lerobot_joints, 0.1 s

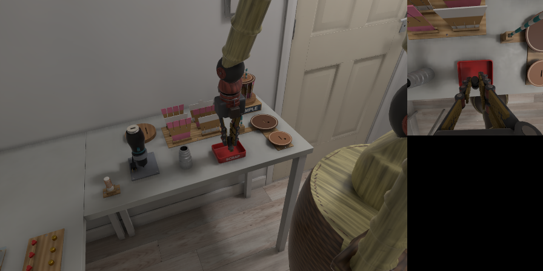R joints -6 16 43 97 -4 20 -156, 528 44 77, 6 -2 -100, -25 -97 1, 18. Torso joints 255. Base. Camera -70 489 667, 69 -39 -61, -53 -84 -6
{"j1.pos": -5.7, "j2.pos": 16.2, "j3.pos": 43.2, "j4.pos": 96.8, "j5.pos": -4.0, "j6.pos": 20.4, "j7.pos": -156.0, "grip.pos": 14, "t1.pos": 254.6, "forward.pos": 0.0, "left.pos": 0.0, "turn_left.pos": 0.0}

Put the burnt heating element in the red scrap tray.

{"j1.pos": -5.7, "j2.pos": 16.4, "j3.pos": 43.1, "j4.pos": 96.6, "j5.pos": -4.2, "j6.pos": 20.7, "j7.pos": -155.4, "grip.pos": 0, "t1.pos": 254.6, "forward.pos": 0.0, "left.pos": 0.1, "turn_left.pos": 0.0}
